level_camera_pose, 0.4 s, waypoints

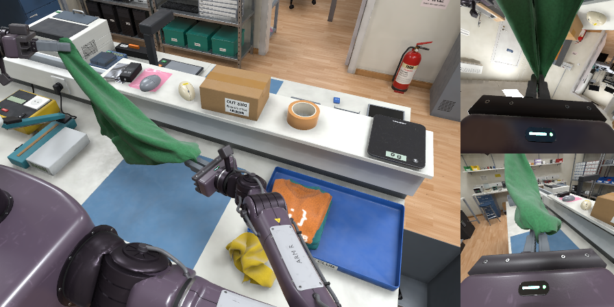R -111 616 572, -73 20 65, 67 -1 75, 5. L -419 381 751, 94 21 26, -31 28 91, 3. Base. Camera 975, -1 72 70, 100 1 0
R472654393427520565567499575005 L395595438594521526469528591003 B500500500

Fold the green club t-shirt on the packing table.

R473655393427520565567499575004 L394595438595521524471525592005
